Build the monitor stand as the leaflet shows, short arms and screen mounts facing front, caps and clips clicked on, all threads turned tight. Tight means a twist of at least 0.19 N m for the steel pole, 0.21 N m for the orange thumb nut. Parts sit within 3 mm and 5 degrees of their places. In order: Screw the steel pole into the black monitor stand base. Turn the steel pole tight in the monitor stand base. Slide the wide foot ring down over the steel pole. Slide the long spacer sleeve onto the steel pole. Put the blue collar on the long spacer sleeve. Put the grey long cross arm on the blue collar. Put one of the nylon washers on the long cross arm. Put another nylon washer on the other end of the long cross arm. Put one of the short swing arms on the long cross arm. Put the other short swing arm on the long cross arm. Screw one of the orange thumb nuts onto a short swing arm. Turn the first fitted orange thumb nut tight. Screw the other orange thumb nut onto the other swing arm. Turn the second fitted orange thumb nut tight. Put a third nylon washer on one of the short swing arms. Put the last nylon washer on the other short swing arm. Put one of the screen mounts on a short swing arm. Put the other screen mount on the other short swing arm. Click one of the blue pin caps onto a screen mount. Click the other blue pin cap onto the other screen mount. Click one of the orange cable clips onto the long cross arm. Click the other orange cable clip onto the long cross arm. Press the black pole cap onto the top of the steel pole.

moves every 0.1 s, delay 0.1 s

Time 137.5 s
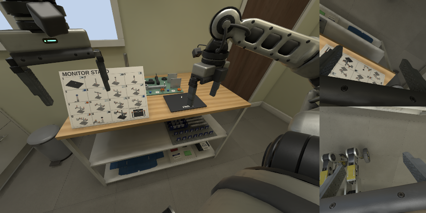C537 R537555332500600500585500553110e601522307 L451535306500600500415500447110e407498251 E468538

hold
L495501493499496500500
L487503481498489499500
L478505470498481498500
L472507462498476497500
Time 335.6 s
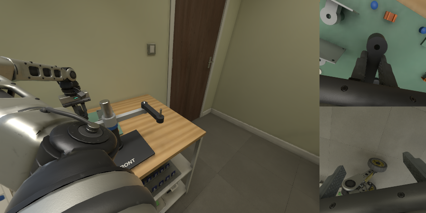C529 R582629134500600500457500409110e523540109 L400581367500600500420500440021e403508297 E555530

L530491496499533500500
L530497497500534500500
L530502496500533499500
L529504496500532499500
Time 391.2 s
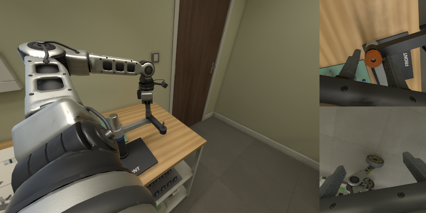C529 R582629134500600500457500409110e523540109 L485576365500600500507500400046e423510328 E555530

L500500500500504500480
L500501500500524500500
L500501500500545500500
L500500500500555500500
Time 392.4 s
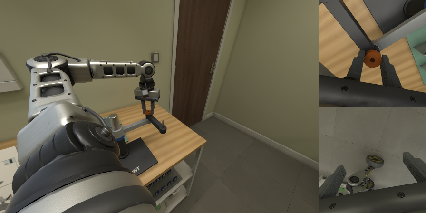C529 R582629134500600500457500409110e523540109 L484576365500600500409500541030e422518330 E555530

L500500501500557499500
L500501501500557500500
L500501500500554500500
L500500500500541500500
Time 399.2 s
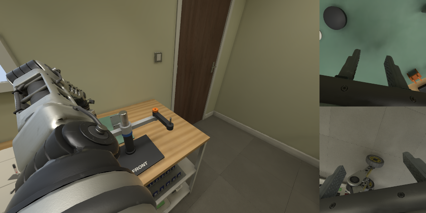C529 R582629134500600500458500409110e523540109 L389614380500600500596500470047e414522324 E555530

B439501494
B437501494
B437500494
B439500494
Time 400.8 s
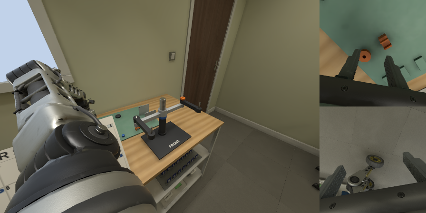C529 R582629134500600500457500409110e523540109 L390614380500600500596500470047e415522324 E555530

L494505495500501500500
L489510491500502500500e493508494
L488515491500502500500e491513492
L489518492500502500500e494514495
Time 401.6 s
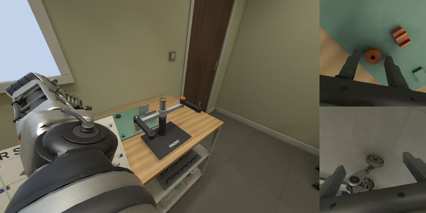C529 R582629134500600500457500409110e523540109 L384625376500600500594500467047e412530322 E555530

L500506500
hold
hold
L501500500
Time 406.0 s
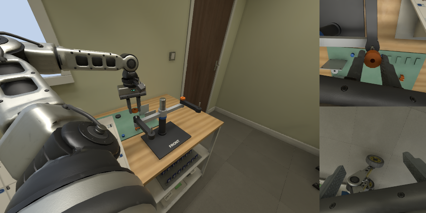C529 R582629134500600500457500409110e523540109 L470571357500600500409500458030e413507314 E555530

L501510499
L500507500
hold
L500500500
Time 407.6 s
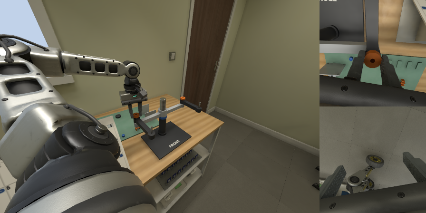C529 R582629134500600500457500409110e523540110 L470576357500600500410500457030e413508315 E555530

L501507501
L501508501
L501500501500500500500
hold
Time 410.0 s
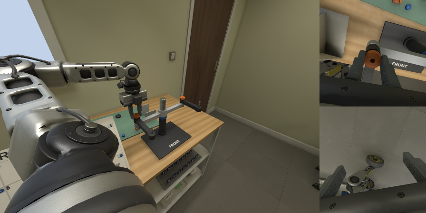C529 R582629134500600500457500409110e523540109 L470576357500600501590500544029e410519317 E555530

L501500500499557500500
L501500500499556499500
L501499499499556499500
L501499499499552499500
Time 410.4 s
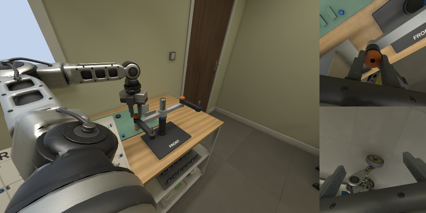C529 R582629134500600500457500409110e523540109 L470576357499600500592501461029e410521318 E555530

L501499500500533499500
hold
hold
L500500500499500499500
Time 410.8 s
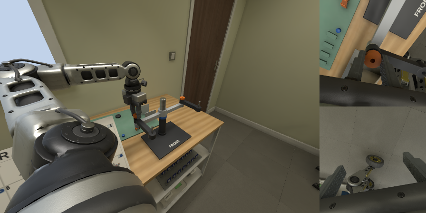C529 R582629134500600500457500409110e523540109 L471576357499600500577501436029e410521318 E555530

hold
hold
L500499499500476499517e499502499
L500499499500452499500
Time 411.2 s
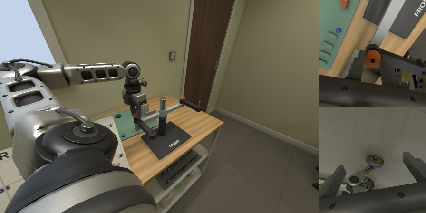C529 R582629134500600500457500409110e523540109 L471576356500600500585500448045e410522318 E555530

L500500500500445500500
L500500500499444500500
L500500500499444500500
L499500500500444500500
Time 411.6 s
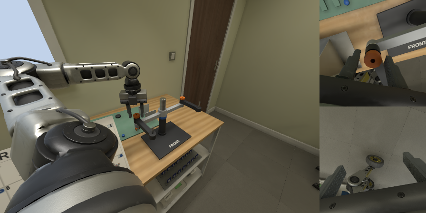C529 R582629134500600500457500409110e523540109 L471576356500600500598500519046e410520318 E555530

L499500500500444500500
L500500499500444500500e500497499
L500500500500444500500
L500500500500444500500
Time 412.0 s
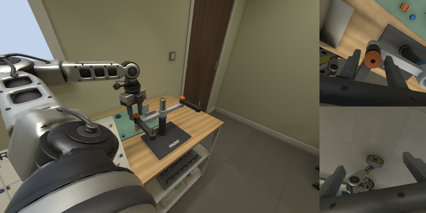C529 R582629134500600500458500409110e523540109 L470576356500600500541500591046e410518317 E555530

L500500500500444500500
L500500499500444501500
L500500500500444500500
L500500500500444500500
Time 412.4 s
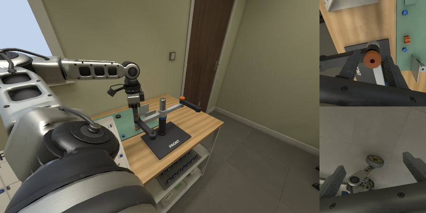C529 R582629134500600500457500409110e523540109 L470576356500600500458500591046e411514316 E555530

L500500500499444500500
L501500500500444500500e502495499
L500500500500444500500
L500500500500444500500
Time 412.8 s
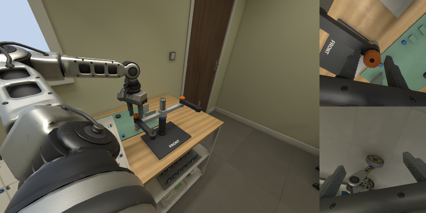C529 R582629134500600500457500409110e523540109 L470576356500600500407500538046e412511316 E555530

L500499500500444500500
L500500500500444500500
L500500500500444500500
L500500500500444500500
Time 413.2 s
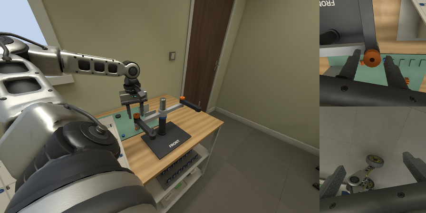C529 R582629134500600500457500409110e523540109 L471576356500600500416500446046e414506314 E555530

L500500500500444500500
L500500500500444500500
L500500500500444500500
L500500500500448500500e505490498
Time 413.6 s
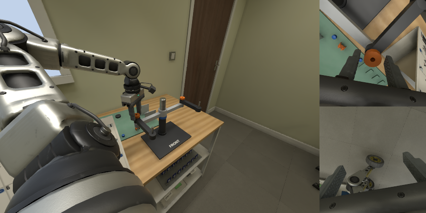C529 R582629134500600500457500409110e523540109 L470576356500600500486500401046e416500313 E555530

L500500500500468500500
L500500500500489500500
hold
hold
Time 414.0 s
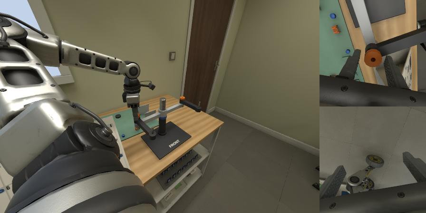C529 R582629134500600500457500409110e523540109 L470576356500600500515500401046e417499313 E555530

L500500500500524500480
L500500500500548499500
L500500500500555500500
L500500500500555500493
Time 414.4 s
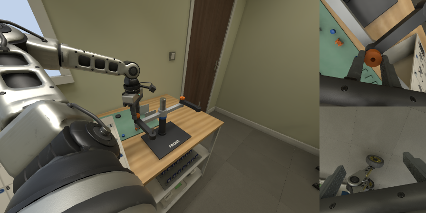C529 R582629134500600500457500409110e523540109 L470576356500600500460500408030e415503314 E555530

L500500500500556500500
L500500500500556500500
L500500500500555500500
L500500500500555499500
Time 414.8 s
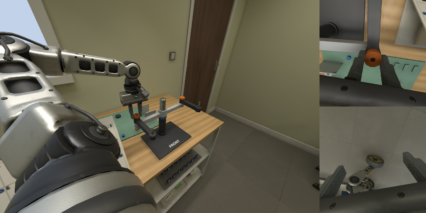C529 R582629134500600500457500409110e523540109 L470576356499600500405499469029e413508315 E555530

L500499500500556499500
L500499500500556499500
L500500499500555499500
L500499499500555499500
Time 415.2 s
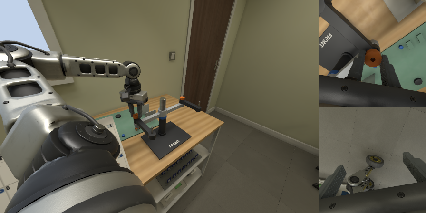C529 R582629134500600500457500409110e523540109 L471576356500600500414500551029e412512316 E555530

L499499499500556499500
L499500500500556499500
L499500499500556499500
L500499499500556500500
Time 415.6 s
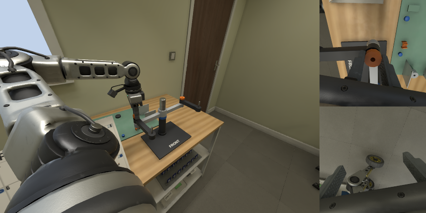C529 R582629134500600500457500409110e523540109 L470576356500600500471500596029e411514316 E555530

L500500499500555500500
L499500499500555500500
L499500500500556500505e498508501
L500500500499556500500
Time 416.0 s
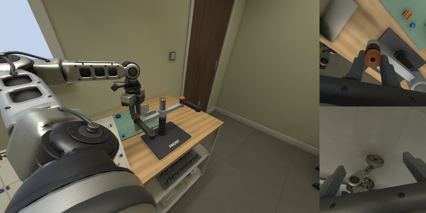C529 R582629134500600500457500409110e523540109 L470576356500600501553500585029e410517317 E555530

L500500499499555499500
L500500499500555499500
L500500500500556499500
L501500500500556499500
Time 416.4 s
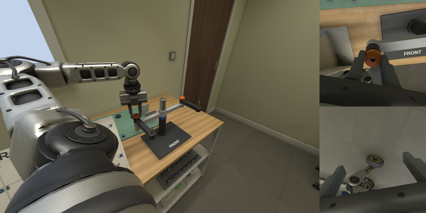C529 R582629134500600500457500409110e523540109 L470576356500600500599500517029e410519317 E555530

L501500500500556499500
L501500500500552499500
L501500500500532499500e500505501
L501500500499511499500
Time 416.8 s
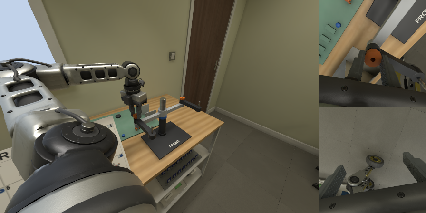C529 R582629134500600500457500409110e523540109 L470576356500600500581501441029e410522318 E555530

hold
L501500500500500499500
hold
L500500500500496499517
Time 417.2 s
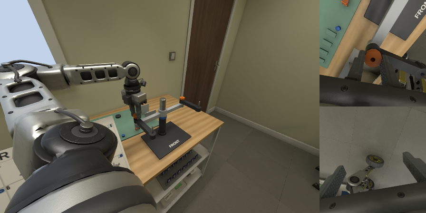C529 R582629134500600500457500409110e523540109 L470576356500600500580501440029e410522318 E555530

L500500500500476499500
L500500500499455500500
L500500500499446500500
L500500500500445500500
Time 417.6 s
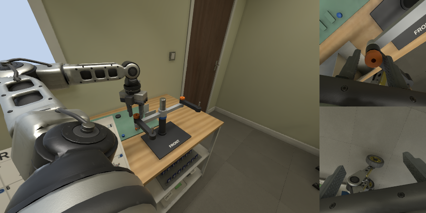C529 R582629134500600500457500409110e523540109 L470576356500600499600500492046e410520317 E555530

L500500500500445500500e500498499
L500500500500445500500
L500500500500444500500
L500500500500444500500
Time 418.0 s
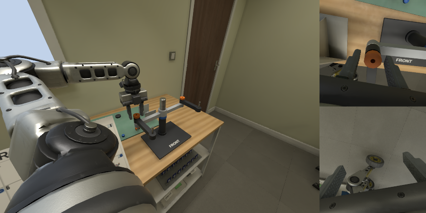C529 R582629134500600500457500409110e523540109 L470576356501600500572500569046e410518317 E555530

L500500500500445500500
L500500500499445500500
L500500500499444500500e501497500
L500500501500444500500
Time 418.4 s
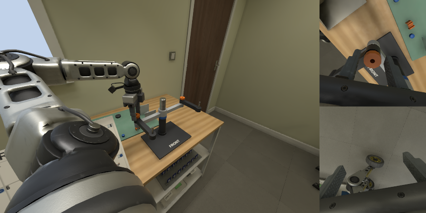C529 R582629134500600500457500409110e523540109 L470576356501600500496500600046e410516316 E555530

L500500500500445501500
L500500500500445501500
L500500500500444500500
L500500500500444500500
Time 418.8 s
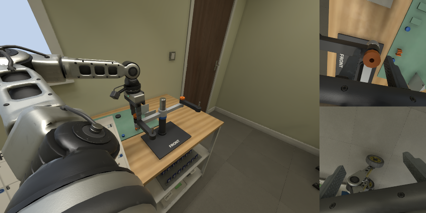C529 R582629134500600500457500409110e523540109 L470576356500600500422500563046e411512316 E555530

L500500500499445500500
L500500500500445500500
L500500500500444500500
L500500500500444500500e502493498
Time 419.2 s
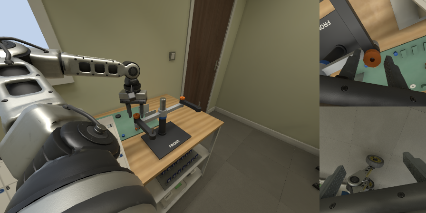C529 R582629134500600500457500409110e523540109 L470576356500600500400500494046e412509315 E555530

L500500500500445500500
L500500500500445500500
L500500500500444500500
L500500500500444500500
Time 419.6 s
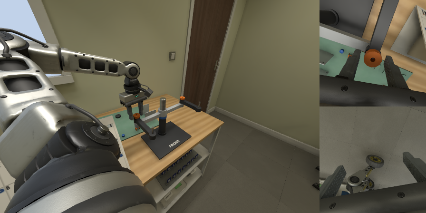C529 R582629134500600500458500409110e523540109 L470576356500600500447500415046e415504314 E555530

L500500500500445500500
L500499500500449500500
L500500500500468500500
L500500500500489500500
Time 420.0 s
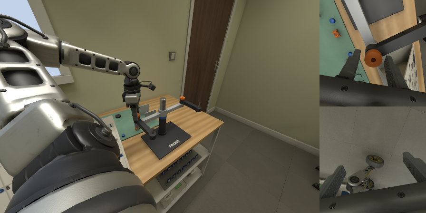C529 R582629134500600500457500409110e523540109 L470576356500600500513500401046e417499313 E555530

hold
hold
L500500500500524500480
L500500500500547500500
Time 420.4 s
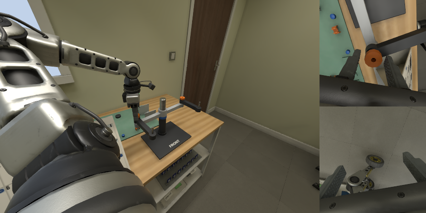C529 R582629134500600500457500409110e523540109 L470576356500600500510500401046e417499313 E555530

L499500500500555500500
L499500500500555500492
L500500500500555499500
L500500500500556499500
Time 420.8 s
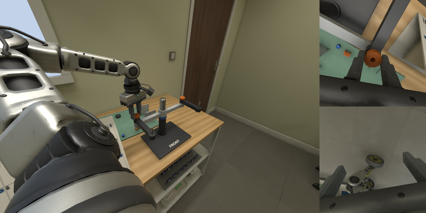C529 R582629134500600500457500409110e523540109 L470576356500600500426500433030e414506314 E555530

L500500500500556500500
L500499499501555500500
L500499499500555499504
L500499500500556499500
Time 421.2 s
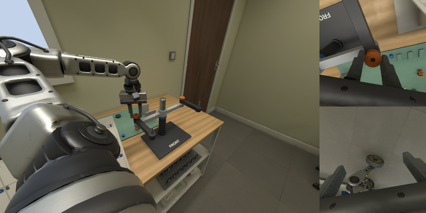C529 R582629134500600500457500409110e523540109 L470576356500600500401500511030e412510315 E555530

L500500500500556499500
L500500499500555499500
L500500499500555500500
L499500499500556500500
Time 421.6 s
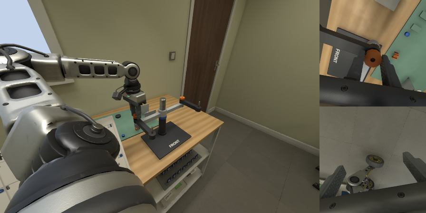C529 R582629134500600500457500409110e523540109 L470576356500600500442500581030e411513316 E555530

L499500500500556500500
L500500500500555500500
L500500499500555500500
L500500499500556500500e498509502
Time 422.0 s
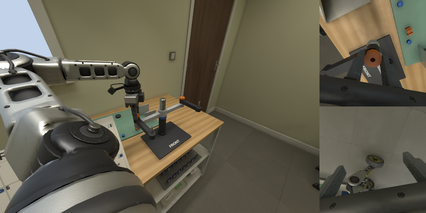C529 R582629134500600500457500409110e523540109 L470576356500600500512500599030e410516316 E555530

L500500500500556500500
L500500500500556500500
L500500500500555500500
L500499500500555499500
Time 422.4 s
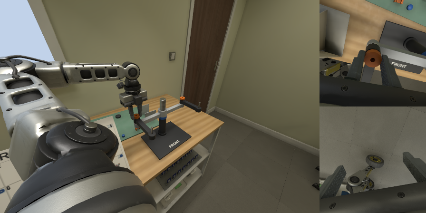C529 R582629134500600500457500409110e523540109 L470577356500600500583500556030e410519317 E555530

L500499500500556499500
L500500500500556499500
L500500500500555499500e498508500
L501500500500551499500
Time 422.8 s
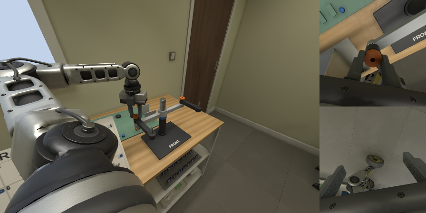C529 R582629134500600500457500409110e523540109 L470577356500600500597500476030e410520317 E555530

L501500500500532499500
L501500500500512499500
hold
L500500500
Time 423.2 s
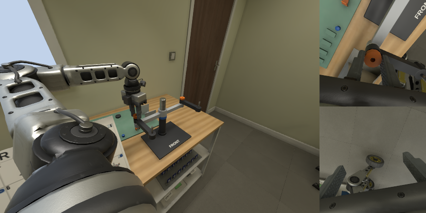C529 R582629134500600500457500409110e523540109 L470576356500600500580500440030e409522318 E555530

L500500500500496500516
L500500500500476500500
L500500500499455500500
L500500500499446500500
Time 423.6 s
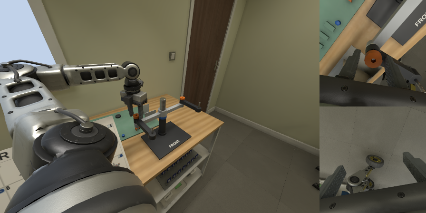C529 R582629134500600500457500409110e523540109 L470576356500600500596500472046e410521318 E555530

L500500500500445500500
L500500500500444500500
L500500500500444500500e500497499
L500500500500445500500
